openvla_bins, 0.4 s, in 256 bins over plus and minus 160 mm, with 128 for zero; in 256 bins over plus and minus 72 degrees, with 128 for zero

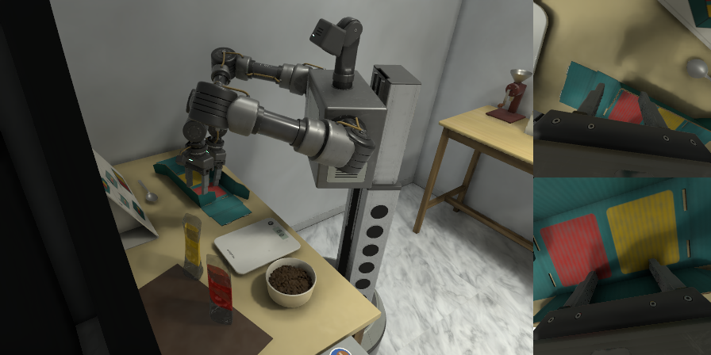R -221 -2 1464, -21 89 40, -60 -44 66, 90. L -231 31 1271, -7 88 47, -79 -33 51, 60. Base. Camera 808, 3 -84 -54

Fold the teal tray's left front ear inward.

128 128 128 128 128 128 209 182 118 146 126 147 145 140 128 128 128
